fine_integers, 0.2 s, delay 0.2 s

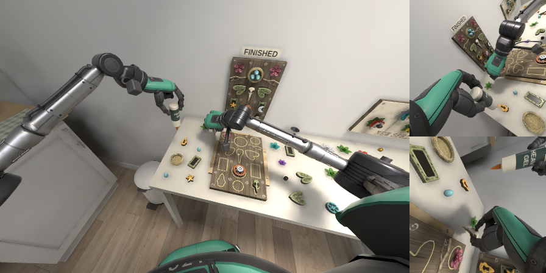R 563 -168 60, 48 -31 -82, 55 84 1, 11, tips 15 28 124, 15 65 126, 7 44 68, -10 41 61, -21 40 55. L 544 3 205, 8 -17 -98, -41 89 -19, 28, tips 15 -25 124, 24 -68 125, 6 -68 125, -10 -43 56, -22 -42 51. Base. Head -12 42. Camera 112 -18 497, 68 -15 -72, -21 -98 1
56315,-16798,5981,7360,24459,-2201,1076,1515,2849,12443,1494,6463,12592,671,4388,6831,-961,4104,6064,-2133,4008,5482,54421,255,20494,-6553,30191,-2830,2798,1529,-2519,12418,2418,-6802,12517,634,-6831,12513,-989,-4294,5553,-2172,-4166,5104,0,0,0,-2097,7356

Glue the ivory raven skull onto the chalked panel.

48176,-22036,5818,8548,24242,-2645,0,1562,3440,12320,1627,5893,12430,666,4388,6821,-970,4122,6050,-2104,4006,5471,54419,268,20524,-6554,30183,-2818,1294,1541,-3410,12224,2313,-6477,12476,630,-6397,12373,-1000,-4315,5515,-2105,-4079,5183,-11,-13,1,-2096,7338
